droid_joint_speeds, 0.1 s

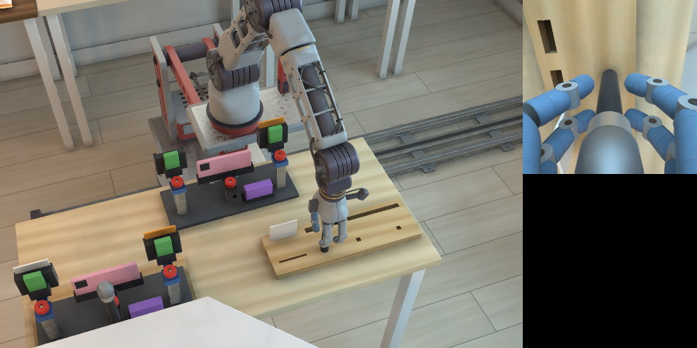R joints -5 30 98 -1 51 9, 882 48 93, 0 -1 -100, 100 -6 0, 26, tips 19 -21 146, 18 21 147, -18 21 147, -18 -21 147. Torso joints 272. Base. Camera 1684 -419 1311, -63 23 -74, 35 94 0

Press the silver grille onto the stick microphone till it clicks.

[0.00, 0.03, 0.02, 0.00, -0.05, 0.00, 0.79, 0.000, 0.000, 0.000, 0.000, 0.000, 0.000, 0.000, 0.000, 0.000, 0.000, 0.000, 0.000, 0.000, 0.000, 0.000, 0.00]
